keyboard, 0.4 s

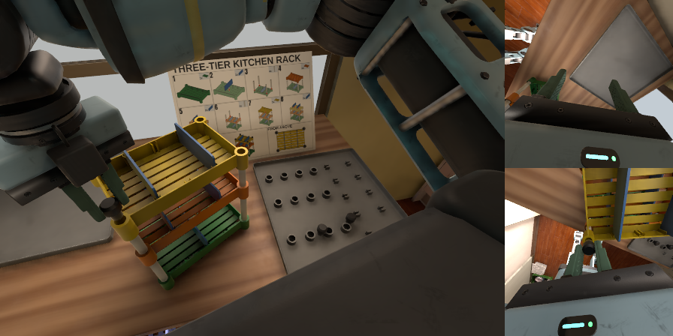R -186 243 176, 0 100 0, 63 0 77, 22. L -510 272 225, 0 100 0, -67 -1 74, 80. Base. Camera 546, 0 71 70, 100 0 0

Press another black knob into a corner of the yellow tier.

R> d1 f25 x21
